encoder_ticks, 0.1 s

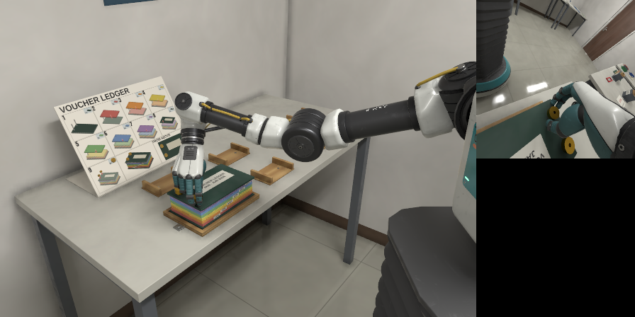R joints 61 24 42 50 -109 -94, 567 -357 93, 0 0 -100, 4 100 0, 31, tips 15 24 125, 24 69 125, 6 70 126, -10 40 66, -21 39 60. Torso joints 333. Base. Camera 403 518 651, 6 -89 -45, -100 -5 -2
2744,2316,2530,2622,805,975,31,15,24,125,24,69,125,6,70,126,-10,40,66,-21,39,60,333,0,0,2048

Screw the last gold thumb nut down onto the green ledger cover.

2738,2317,2540,2627,805,985,20,15,30,125,24,64,125,6,64,126,-10,40,66,-21,39,60,333,0,0,2048
